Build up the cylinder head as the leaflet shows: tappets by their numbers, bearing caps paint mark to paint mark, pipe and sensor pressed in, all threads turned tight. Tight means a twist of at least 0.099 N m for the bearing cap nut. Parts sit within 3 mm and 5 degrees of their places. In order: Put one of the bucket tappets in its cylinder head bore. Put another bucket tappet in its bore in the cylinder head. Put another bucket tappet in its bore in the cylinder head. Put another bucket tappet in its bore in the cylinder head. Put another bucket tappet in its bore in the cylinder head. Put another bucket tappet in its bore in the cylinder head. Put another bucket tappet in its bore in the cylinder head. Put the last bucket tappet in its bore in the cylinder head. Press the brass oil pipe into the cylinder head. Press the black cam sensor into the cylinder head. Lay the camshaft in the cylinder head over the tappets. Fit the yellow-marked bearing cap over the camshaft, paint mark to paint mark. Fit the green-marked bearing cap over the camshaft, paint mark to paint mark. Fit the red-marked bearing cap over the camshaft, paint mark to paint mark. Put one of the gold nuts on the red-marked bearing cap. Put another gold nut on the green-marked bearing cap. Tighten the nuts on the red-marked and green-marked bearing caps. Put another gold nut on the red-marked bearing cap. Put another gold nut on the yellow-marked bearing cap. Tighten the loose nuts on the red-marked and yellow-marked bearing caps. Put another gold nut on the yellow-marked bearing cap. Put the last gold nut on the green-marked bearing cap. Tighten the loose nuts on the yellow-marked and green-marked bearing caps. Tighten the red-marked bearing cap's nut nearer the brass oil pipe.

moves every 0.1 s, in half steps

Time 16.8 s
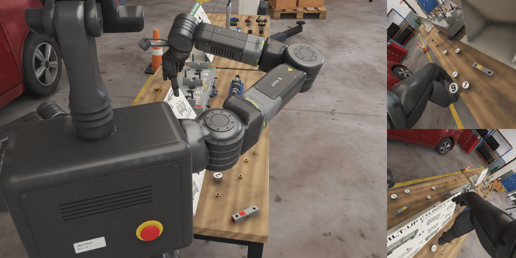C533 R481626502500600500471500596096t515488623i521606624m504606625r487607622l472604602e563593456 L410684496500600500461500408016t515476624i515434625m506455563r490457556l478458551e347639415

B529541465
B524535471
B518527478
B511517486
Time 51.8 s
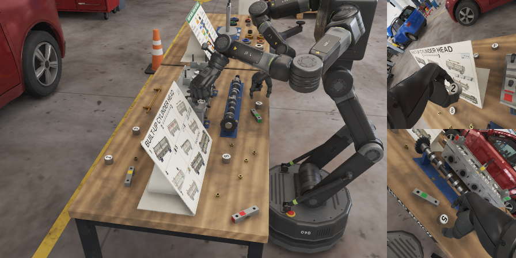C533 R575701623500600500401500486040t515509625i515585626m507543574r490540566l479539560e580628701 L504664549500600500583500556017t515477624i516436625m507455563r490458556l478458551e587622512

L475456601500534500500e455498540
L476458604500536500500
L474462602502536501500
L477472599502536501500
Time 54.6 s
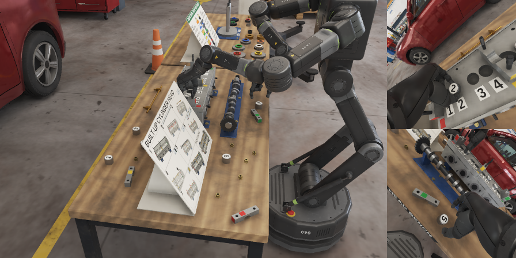C533 R575701623500600500401500486040t515509625i515585626m507543574r490540566l479539560e580628700 L491685597500600500598500482017t516477624i515435625m507455563r490457556l478458551e571634537

R501518506502500501500t500504500i500496500e511526506 L503500500500498500500t500495499i501504499
R501524506i500496500e512530507 Lt500501500i500499500
R499524504i500495500e513530506 L502500501498500499500t500501500i500499500
R500524503t500503500i500495500e510524503 L502498501t500501500i499498500
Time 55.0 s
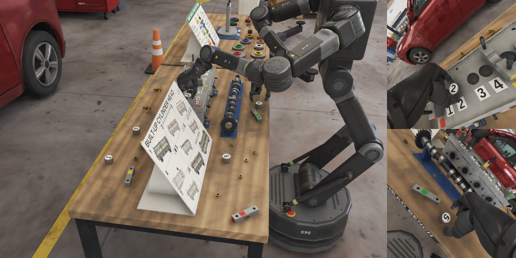C533 R574706624500600501401500486034t515513625i515580626m507543574r490540566l479539560e582634702 L491685597500600500599500483019t516479625i515435625m507455563r490457556l478458551e571634537

R502520501t500503500i500495500 L502492501t500502500i500497500
R502518501t500504500i500494500 L502474501500498500500t500505500i500492500m500500502r500501501l500501501
R503514500t500504500i500494500e510520503 L503450500502494501500t500510500i500486500m500501506r500502504e493476492
R503508503t500504500i500494500 L507426495500484500500t500513500i500484500m500502507r500501504l501502505
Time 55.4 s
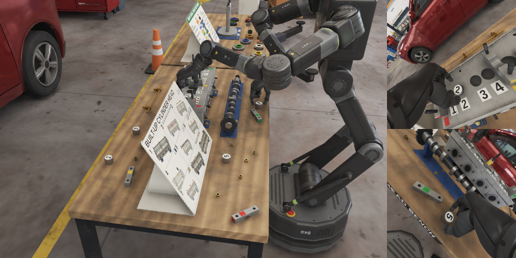C533 R574711624500600501401500486026t515517625i515572626m507543574r490540566l479539560e584638702 L491678596500600500599500486032t516487625i515423626m507456567r490459559l478459552e571632536

Rt500505500i500494500 L511412486500472500500t499508500m500501507r500501507l501501503
Rt500505500i500494500 L516420477500466500500t499502500m499500505l501501506
Rt500505500i500494500 L519440467500464500500r500501505
Rt500505500i500493500 L524464458498464499500m500499502r500500502l500501504
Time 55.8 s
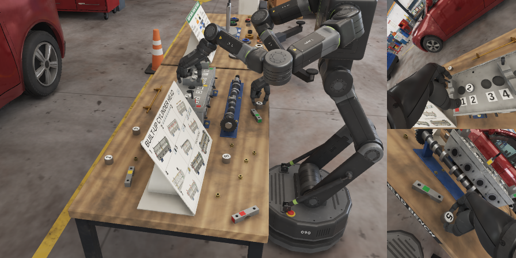C533 R574711624500600500401500486018t515522625i515567626m507543574r490540566l479539560e585639702 L494663590499600500599501511040t515491625i515415626m506457573r490460565l479461558e570626533

Rt500504499i500495499 L526480452498464499500r500500501
Rt501510498i502489497m500500498r500500498l500501498 L531498445500462500500
Rt502517496i503484495m500500497r500500497l500500497 L534510442500464500500
Rt502519495i503483494m500500497r500500497l501500497 L535522438498464499500e524502468
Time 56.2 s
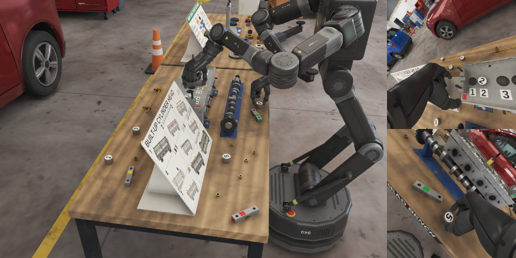C533 R574711624500600500401500486016t515523625i516565626m507543572r490540564l479539557e585639702 L500664578500600500593500538040t515491625i515415626m506456574r490460566l478461560e574626528

Rt502520495i503481494m500500497r500500497l501500497 L536530434498462499500
R502494501m500500497r500500497e503506503 L537538432498462499500
R500486500m500500497r500500497l500500498e505508507 L540544432500464500500
R502466501m500500497r500500497l500500498e499494507 L539546429500464500500
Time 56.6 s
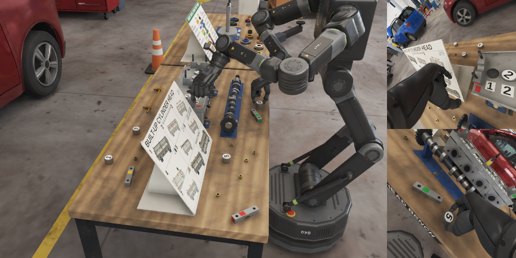C533 R574709624500600501401500486016t515523624i516565626m507543568r490540560l479539554e585640703 L508673563500600500579500562040t515491625i515415626m506456574r490460566l478461560e580628520

R497444503499502502500e491476505 L539546429500464500500
R481420505499506502500m500500497r500501498l500501498e484458507 L539546429498464499500
R461408507500508500500e481448511 L539546429498462499500
R440408511501508498500e483442512 L537546429500462500500
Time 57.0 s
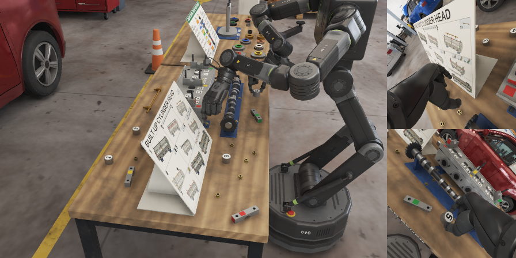C533 R568692625500600500400500490016t515523624i516565626m507543565r490541558l479540552e582632705 L516684547500600500558500581040t515491625i515415626m506456574r490460566l478461560e588630514

R427418513500508500500m500501498r499501499l500501499e486444514 L538546430500464500500
R416428515500510500500e488448511 L539544429500464500500
R408434516500510500500e491454508 L539546429500464500500
R402440516500510500500m500501499r500501499l500501499e492458504 L538544430498464499500
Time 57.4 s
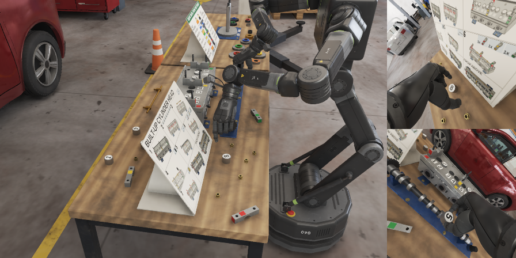C533 R549677628500600500400500497017t515523624i516565626m507545563r490541557l478541552e580621708 L524694531500600500535500594040t515491625i515415626m506456574r490460566l478461560e595630509

R401448518499510502500e493464497 L536542436498466499500
R398452518499510502500e492470488 L529532451500474500500
R397456517499510502500e491474482 L520520465500482500500
R397462517499510502500e490478474 L511508483500490500500
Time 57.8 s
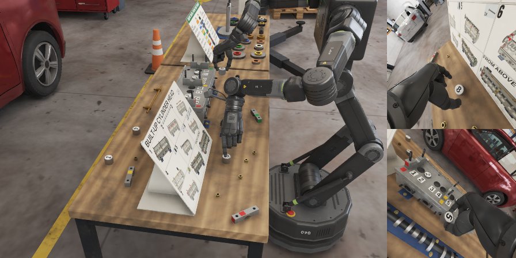C533 R527668631500600500400500505017t515523624i516565626m507545563r490542556l478542551e578614706 L529701521500600500518500598040t515491625i515415626m506456574r490460566l478461560e598631507

R394470520499510502500e488482464
R392484519500512503500
R395506518500512503500
R419538514500512503500
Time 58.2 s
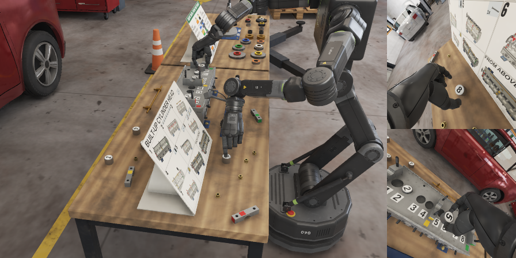C533 R504667635500600500401500513017t515523624i516565626m507545563r490542556l478542551e576612697 L529701521500600500517500599040t515491625i515415626m506456574r490460566l478461560e599631507

R446564510499510502500
R475564506499506502500
R493548505
R503526503t503519496r500501499
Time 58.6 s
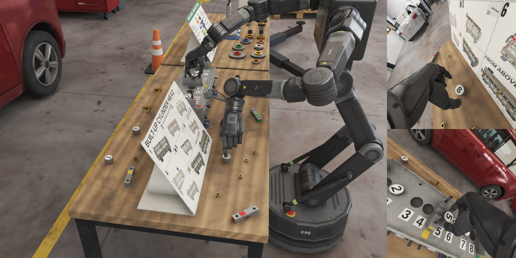C533 R498679635500600499401501517017t515523624i516565626m507545563r490542556l478542551e576619691 L529701521500600500517500598040t515491625i515415626m506456574r490460566l478461560e599631507

hold
R504500501502500501500
hold
R506496502 L502500501t500499500i500502500
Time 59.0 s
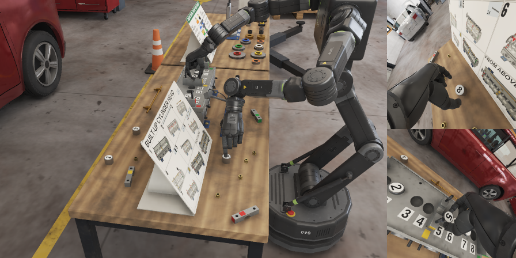C533 R499680635500600500401500517017t516523625i516565626m507545563r490543556l478542551e576620690 L529701521500600500517500598040t515491625i515415626m506456574r490460566l478461560e599631507

R519486508e499488517 L502508501t500497500i500505500
R535476518e500482536 L503518503
R560476528e508484563 L505522504t500497500i500505500
R581482537 L503522503t500497500i500505500
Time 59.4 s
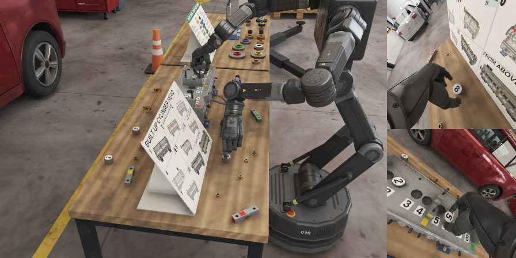C533 R508676639499600500401499517017t516523625i516565626m507545563r490543556l478542551e577617699 L529705522500600500517500598034t515488625i515421626m506456574r490460566l478461560e598632508

R594490543 L503522503t500497500i500505500
R596494544 L503520503t500497500i500505500
R597498542e526498570 L502516501t500496500i500506500
R595498541e527494563 L500512500t500496500i500505500
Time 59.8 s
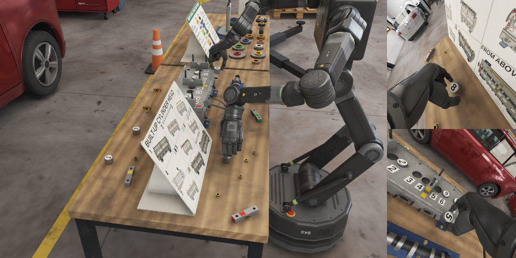C533 R525675647499600500401499517017t516523625i516565626m507545563r490543556l478542551e582617716 L529710522500600500517500598028t515485625i515427626m506456574r490460566l478461560e598634509

R596500544 L503506500t500495500i500506500
R596504544 L503500500t500495500i500506500
R593508541 Lt500495500i500506500
R585510538 Lt500495500i500506500
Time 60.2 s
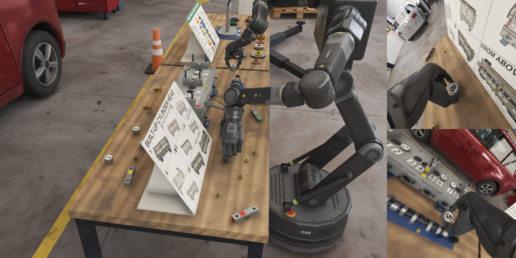C533 R547676657499600500401499517017t516523625i516565626m507545563r490543556l478542551e590618729 L529711522500600500517500598019t515479625i515433626m507456574r490460566l478461560e598635509

R564516529e523504532 Lt500499500i500502500
R540520517e515508517 Lt501493499i501508498m500500499l501499499
R517512508e506506505 Lt501486497i502514496m500500497r500500497l501499498
R507504503 Lt502481495i503518494l501500497
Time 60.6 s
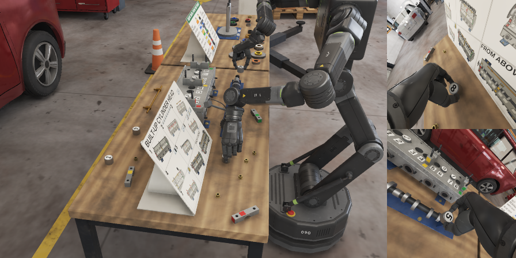C533 R554680660499600500401499517017t516523625i516565626m507545563r490543556l478542551e593620734 L529711521500600500517500598017t515478625i515435626m507456573r490460565l479461559e598635509

Lm500500497r500500497l501500497
Lt501481495i503519494m500500497r500500497
L503492503m500500497r500500497l500500498
L503486503m500500497r500500497l500500498
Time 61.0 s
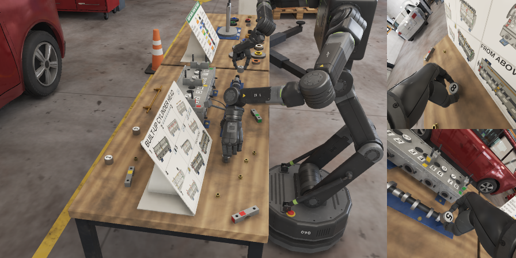C533 R554680660500600500401500517017t516523625i516565626m507545563r490543556l478542551e594620734 L529711522500600500517500598016t515477624i516435626m507456569r490460561l479461555e598635509

L502466501500502500500
L501446506500506500500m500500497r500499497l500499498
L497424523500512500500
L495412542500520500500m500500497r500499498l500499498
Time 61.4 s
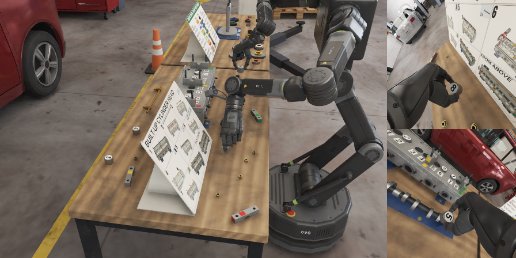C533 R554680660500600500401500517017t516523625i516565626m507545563r490543556l478542551e594620734 L529698525500600500524500597016t515477624i516435626m507456565r490459558l478460553e599631507

L491414565500526500500
L490426579498528499500
L487436590500528500500t502481496m500499499r500499499l500499499e464496522
L485444596500528500500
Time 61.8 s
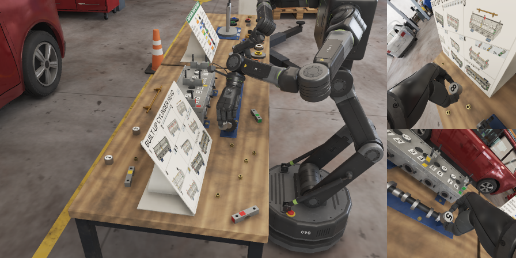C533 R554680660500600500401500517017t516523625i516565626m507545563r490543556l478542551e594620734 L526683542500600500543500590017t515477624i516435626m507455563r490458557l478459551e594629509

L485454598500528500500
L485458601500528500500t502481495r499499499
L486462604500526500500
L484464606500526500500
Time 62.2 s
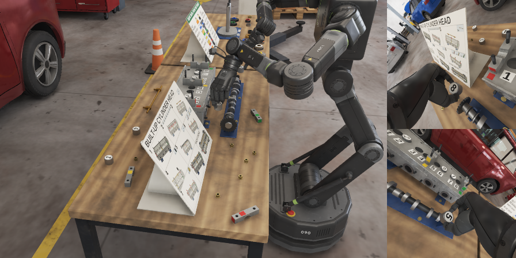C533 R554680660500600500401500517017t516523625i516565626m507545563r490543556l478542551e593620734 L522675563500600500560500580017t515477625i516435626m507455563r490458556l478458551e584631518

L484466606500528500500e449502557
L484468606500528500500e451496558
L486468604502526501500e453496562
L486468604502526501500
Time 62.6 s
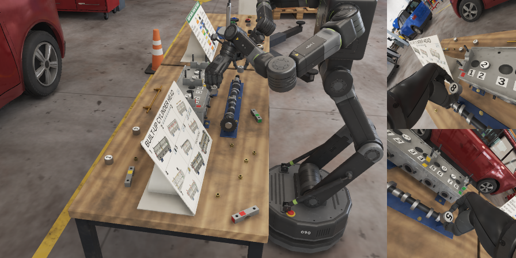C533 R554680660500600500401500517017t516523625i516565626m507545563r490543556l478542551e593620734 L518668586500600500575500566017t515477625i516435626m507455563r489458556l478458551e574631531

L484466606500528500500
L484466606500528500500
L486468604502526501500
L486468604502526501500e468480572
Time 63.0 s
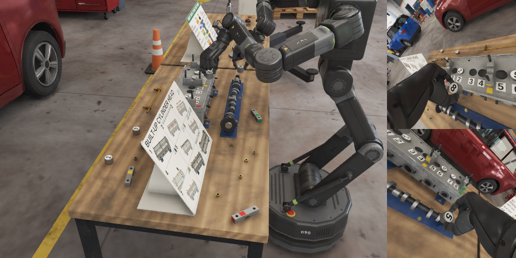C533 R554680660500600500401500517017t516523625i516565626m507545563r490543556l478542551e593620734 L514662608500600500587500550017t515477624i516435626m507455563r489458556l478458551e565630546

L486468604502528501500
L486466604502528501500
L486470604500528500500
L484472606500528500500
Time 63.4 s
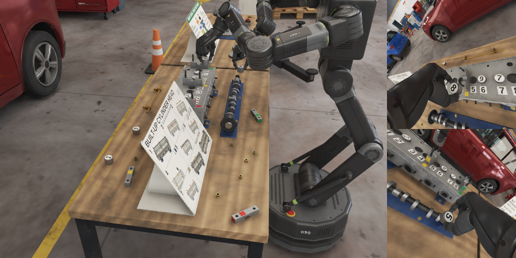C533 R554680660500600500401500517017t516523625i516565626m507545563r490543556l478542551e593620734 L510656631501600499595500531017t515477624i516435626m507455563r489458556l478458551e560625563

L484480606502528501500e488476578
L484488606502530501500e494478575
L484502603502532501500e499486574
L485522601502534501500
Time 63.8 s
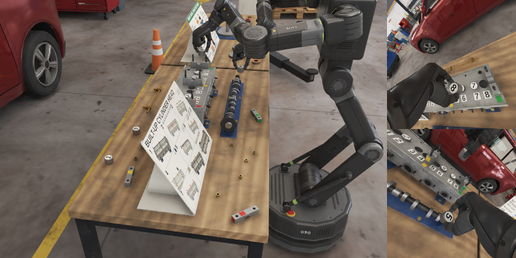C533 R554680661500600500401500517017t516523625i516565626m507545563r490543556l478542551e593620734 L506655654501600499600499508017t515477624i516435626m507455563r489458556l478458551e558621580

Rt501519495 L487546587502534501500
L490570569502532501500
R501498498 L493584543503528503500
L498588522503520503500
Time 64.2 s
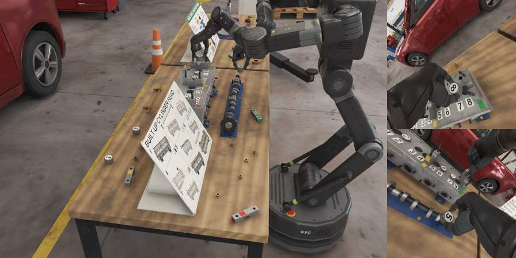C533 R554680661500600500401500517017t516523625i516565626m507545563r490543556l478542551e593620734 L504670667500600499599500486017t515477624i516435626m507455563r489458556l478458551e561625591

L500570503502510501500t503481496r500499500
L501548498
L501522496502502501500
L503508497
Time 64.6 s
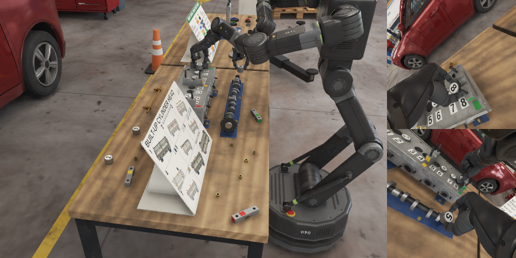C533 R554680661500600500401500517017t516523625i516565626m507545563r490543556l478542551e594620734 L504680668500600500598500482017t516477625i516435626m507455563r490457556l478458551e563631591

hold
hold
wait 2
R501498496 L501496496e496492499
L502496494
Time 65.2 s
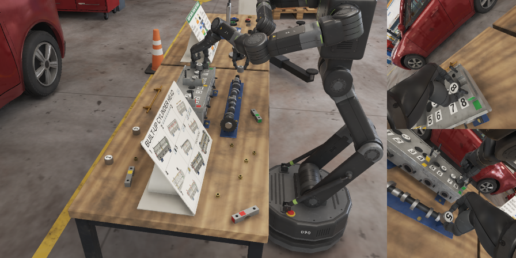C533 R554680661500600500401500517017t516523625i516565626m507545563r490543556l478542551e593620734 L504680668500600500598500482017t516477625i516435626m507455563r490457556l478458551e562631591

hold
hold
hold
L498500499
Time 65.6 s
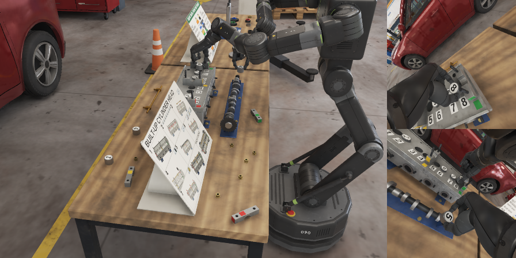C533 R554680660500600500401500517017t516523625i516565626m507545563r490543556l478542551e593620733 L504680667500600500598500482017t516477625i516435626m507455563r490457556l478458551e562630590

L496504499
L497508497
L498512499
L500518497
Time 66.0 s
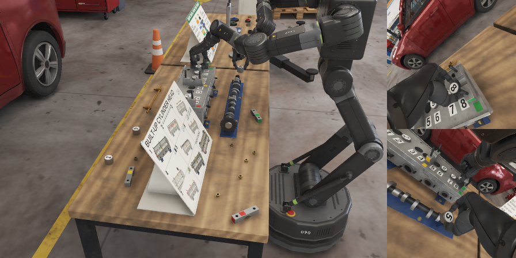C533 R554680660500600500401500517017t516523625i516565626m507545563r490543556l478542551e593620733 L503682667500600500598500482017t516477625i516435626m507455563r490457556l478458551e563631591

L501518498
L501510498
Lt501481495
hold
hold
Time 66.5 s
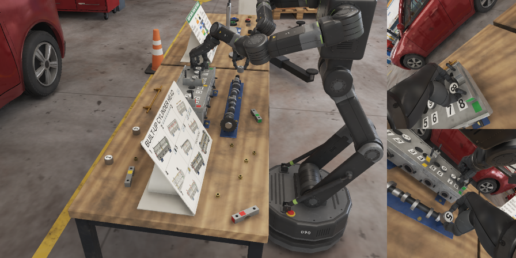C533 R554680660500600500401500517017t516523625i516565626m507545563r490543556l478542551e593620733 L503685667500600500598500482017t516477625i516435626m507455563r490457556l478458551e563633591

L503500497500498500500t500490498i501510497
Lt501500500i500501500
Lt500501500i500499500
Lt500501500i500498500
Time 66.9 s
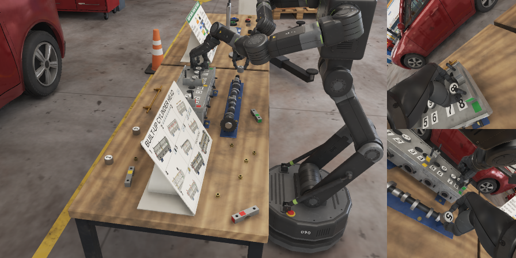C533 R554680660500600500401500517017t516523625i516565626m507545563r490543556l478542551e593620733 L503685667500600500599500483020t516479625i515434626m507455563r490457556l478458551e563633592

L501498498t500501500i500498500
L503492497500502500500t500502500i500497500
L502474494t500508500i500489500m500501504r500502503l500501503
L500452487500502500500t500507499i500489499m500500506r500501503
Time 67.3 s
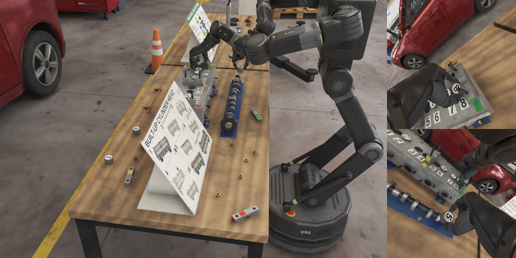C533 R554680661500600500401500517017t516523625i516565626m507545563r490543556l478542551e593620733 L503681667500600500598500482028t516484625i515427626m507456565r490458558l478459552e563632591

R503496497 L500438462500506500500t500502499i500493499m500500506r500502506l501502506
L501438432500510500500i500498500m499500506r500500504l501500503
L502446409500512500500t499498500m499501505r500500502l500499503e487482402
R498498493 L501454400500514500500r500500502l500500502e493482397
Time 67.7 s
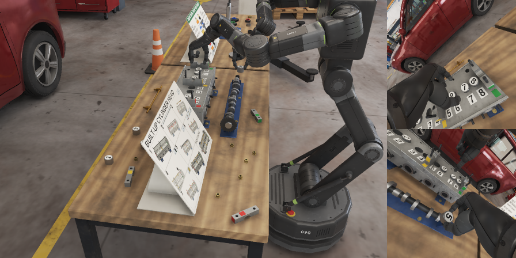C533 R554680660500600500401500517017t516523625i516565626m507545563r490543556l478542551e593620733 L503671655499600500597501476030t516484624i515422625m506456572r490459562l478460557e560628576

R482496488 L500462395500514500500r500500502e500486395
R459492480 L503468394500512497500m500500501r500500502e509488397
R434486470 L503470394500512497500r500500502l501500501
R415484462 L500472395500512500500
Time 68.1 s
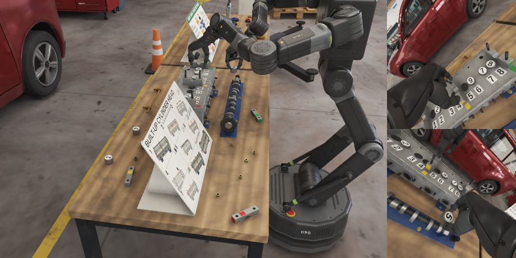C533 R543678655500600500401500517017t516523625i516565626m507545563r490543556l478542551e590619729 L503663630499600500594500466029t515484624i515422626m506456574r490459565l479460559e561625554

R407484456e462488441 L501476393500512500500r500501501l500501501
R406484457e465490438 L503476394500512497500r500501501l500501501
R406484457e466488431 L502478399501512498500
R406486457 L501480406500510500500
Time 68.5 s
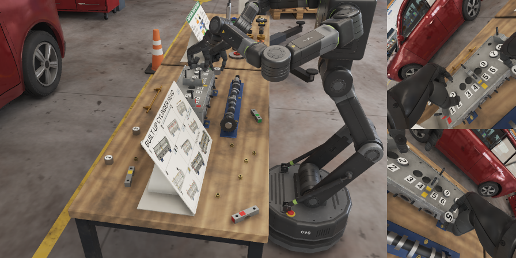C533 R525676647501600500401500517017t516523625i516565626m507545563r490543556l478542551e582617715 L503659610500600500591500459029t515484624i515422626m506456574r490460566l478461560e569623534

R405488459 L502482427500508500500
R405492459 L502486450498506499500
R412498462 L503492477
R423506468 L502496494
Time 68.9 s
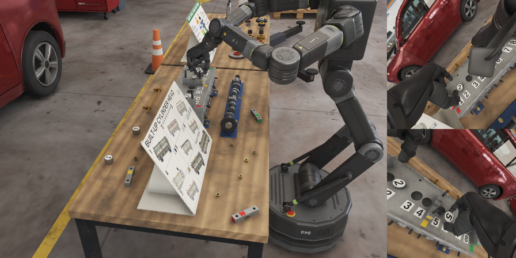C533 R503675637501600500401501517017t516523625i516565626m507545563r490543556l478542551e577617697 L503657598500600500589500455029t515484624i515422626m506456574r490460566l478461560e573621526

R455520482 L503498503500500500500
R484528495 L503498503
R500520503
hold
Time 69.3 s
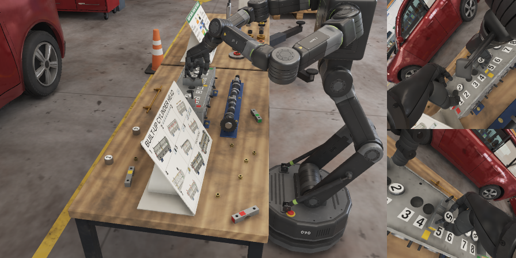C533 R498680635500600500401500517017t516523625i516565626m507545563r490543556l478542551e576620690 L503657598500600500589500455029t515484624i515422626m506456574r490460566l478461560e573621526

hold
hold
hold
hold
R503496503 L502498504
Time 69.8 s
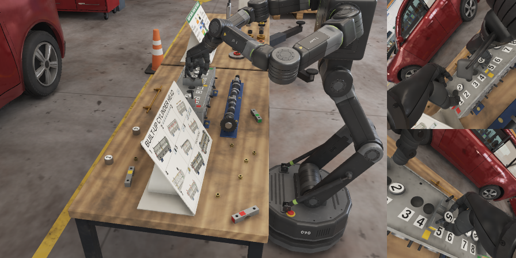C533 R498680635500600500401500517017t516523625i516565626m507545563r490543556l478542551e576620690 L503657598500600500589500455029t515484624i515422626m506456574r490460566l478461560e573621526

R503496505 L503498505
hold
hold
hold
R500500503
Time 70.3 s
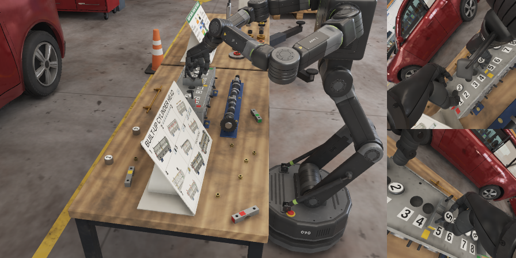C533 R498680636500600500401500517017t516523625i516565626m507545563r490543556l478542551e576620690 L503657598500600500589500455029t515484624i515422626m506456574r490460566l478461560e573621526

R497504503
R497510503
R499512504e499500492
R500516503
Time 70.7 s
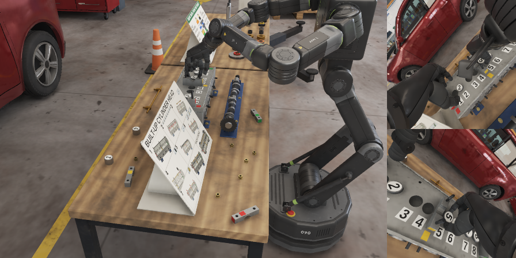C533 R498682636500600500401500517017t516523625i516565626m507545563r490543556l478542551e577620689 L503657598500600500589500455029t515484624i515422626m506456574r490460566l478461560e573621526

R502516501
R503512503
hold
hold
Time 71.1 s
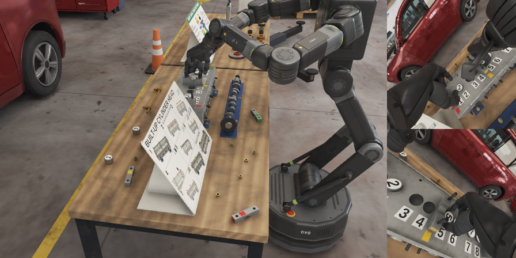C533 R497685636500600500401500517017t516523625i516565626m507545563r490543556l478542551e577621689 L503657598500600500589500455029t515484624i515422626m506456574r490460566l478461560e573621526

hold
hold
R503500503
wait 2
Rt501510498i501490497 L502478504t500506500i500495500
Rt500499500i500499500 L502456504t500507500i500493500
Ri500501500 L503434503
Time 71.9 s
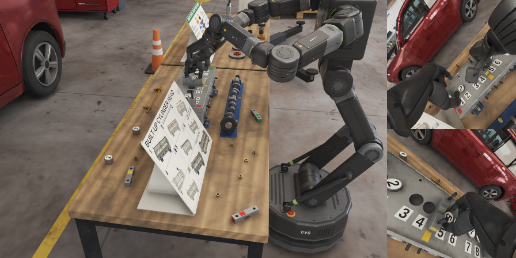C533 R497685636500600500401500517018t516522625i516565626m507545563r490543556l478542551e577622689 L503653598500600500589500455036t515488624i515418626m506456574r490460566l478461560e573620527

Rt500499500i500502500 L503426503t500503500
R503498503t500499500i500503500 L502436501
R503494503t500498500i500504500 L502456501
R502474501t500493500i500512500m500499504r500499504l500499503 L502476501
